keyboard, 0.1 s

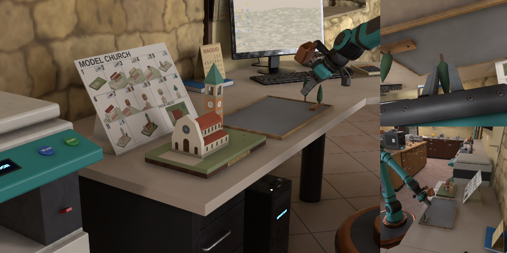R 406 437 1753, -52 77 37, -58 0 -81, 19. Camera 535, 0 31 95, 100 1 0

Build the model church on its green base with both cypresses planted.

> a15 r1 s18 x10
